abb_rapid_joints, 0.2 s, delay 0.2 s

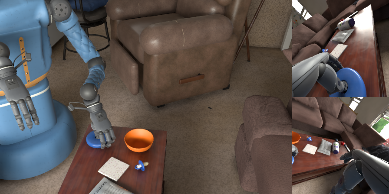R joints 108 26 -83 123 -133 99 -89, 594 -51 265, 0 0 -100, 100 0 0, 96, tips 17 -13 122, 29 106 123, 6 107 125, -18 107 121. L joints 37 26 -32 108 5 -71 38, 622 196 20, 0 0 -100, -100 0 0, 38, tips 17 -20 124, 26 -72 125, 6 -76 125, -15 -71 121. Torso joints 16. Camera 1424 -167 843, -66 49 -57, 59 80 1
T_ROB_R: MoveAbsJ [108.4,26.0,-82.9,123.4,-132.6,99.5,-89.0], vmax, fine, tool0;
T_ROB_R: g_MoveTo 96.0;
T_ROB_R: Set_thumb [16.8,-12.7,121.9];
T_ROB_R: Set_index [29.1,106.0,123.5];
T_ROB_R: Set_middle [5.6,107.0,124.6];
T_ROB_R: Set_ring [-18.0,106.8,121.1];
T_ROB_L: MoveAbsJ [37.5,26.1,-31.9,107.8,5.2,-71.4,38.4], vmax, fine, tool0;
T_ROB_L: g_MoveTo 37.7;
T_ROB_L: Set_thumb [16.8,-20.1,123.7];
T_ROB_L: Set_index [25.8,-72.4,125.1];
T_ROB_L: Set_middle [5.6,-76.3,124.9];
T_ROB_L: Set_ring [-14.7,-70.7,121.1];
Set_torso [15.6];

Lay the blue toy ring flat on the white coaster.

T_ROB_L: MoveAbsJ [38.6,26.0,-31.6,108.9,6.0,-73.4,38.0], vmax, fine, tool0;
T_ROB_L: g_MoveTo 19.9;
T_ROB_L: Set_thumb [17.8,-35.0,120.6];
T_ROB_L: Set_index [24.9,-65.6,122.9];
T_ROB_L: Set_middle [5.6,-70.9,123.7];
T_ROB_L: Set_ring [-15.0,-68.6,121.1];
